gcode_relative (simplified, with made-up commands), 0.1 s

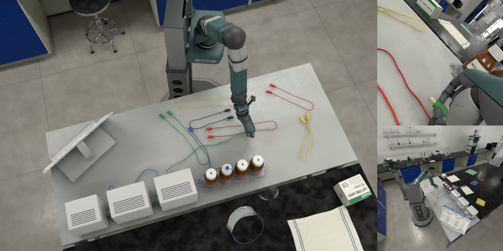R 304 -422 23, 0 0 -100, 47 -88 0, 3, tips 18 34 106, 18 59 108, 7 45 63. Base. Camera 120 -1260 1943, -6 41 -91, 100 9 -3

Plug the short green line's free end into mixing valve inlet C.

G91 G1 X0.0 Y0.0 Z0.0 A0.0 B0.0 C0.0 S0.0
